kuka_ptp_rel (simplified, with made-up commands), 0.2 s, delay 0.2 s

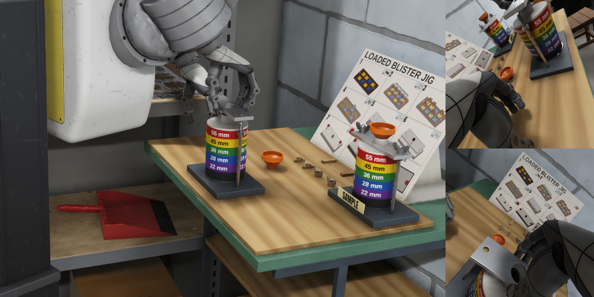R joints 122 13 -116 99 -97 63 -48, 521 66 203, -1 0 -100, 93 -37 0, 40, tips 14 22 134, 25 79 135, 7 79 135, -11 79 131. L joints 44 56 -48 93 97 -63 -51, 635 264 84, 0 0 -100, -13 99 0, 52, tips 13 -17 134, 25 -85 136, 7 -85 136, -11 -86 131. Torso joints 821. Base. Camera -668 -1012 685, 69 63 -34, 69 -72 6

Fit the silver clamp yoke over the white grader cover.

R: PTP_REL {A1 -0.23, A2 -0.20, A3 -0.08, A4 -0.31, A5 -0.11, A6 -0.05, A7 -0.03}
R: GRIP(25.8)
L: GRIP(64.3)
